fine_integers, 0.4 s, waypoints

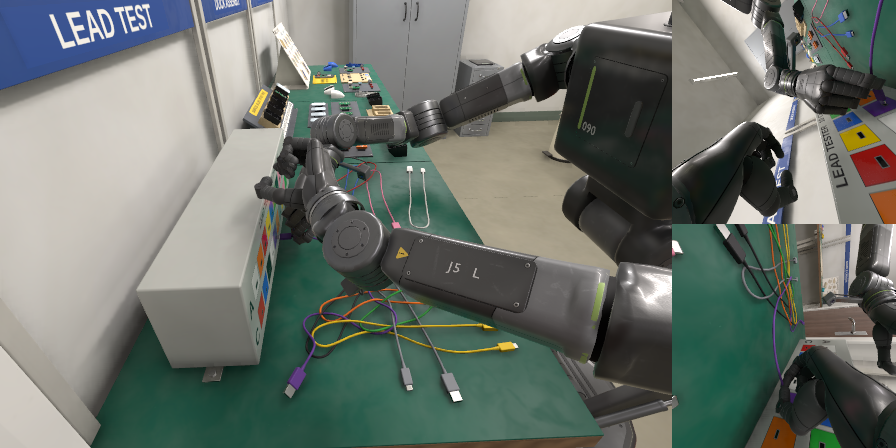R 641 17 32, 63 15 -76, -23 97 0, 0, tips 17 42 106, 19 52 108, 7 45 62, -10 44 55, -22 42 50. L 658 89 208, 89 -45 1, 44 87 -22, 9, tips 18 -30 107, 18 -64 108, 6 -44 74, -10 -41 66, -21 -39 59. Base. Camera 567 560 431, -2 -83 -56, -100 3 -2
64125,1735,3249,-2775,24247,1037,0,1705,4194,10638,1915,5231,10780,667,4479,6235,-1033,4354,5519,-2214,4198,5016,65771,8885,20751,1912,15725,-5451,948,1769,-2955,10653,1762,-6435,10773,597,-4370,7399,-962,-4051,6568,-2147,-3888,5916,0,0,0

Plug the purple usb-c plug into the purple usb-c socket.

64396,1704,3283,-2781,24248,1040,0,1999,5640,9682,2308,3610,9723,667,4579,6035,-1023,4466,5449,-2214,4298,4916,65724,8877,20781,1912,15720,-5453,926,1771,-3018,10611,1753,-6346,10716,567,-4400,7425,-965,-4065,6523,-2126,-3881,5911,-26,4,-2
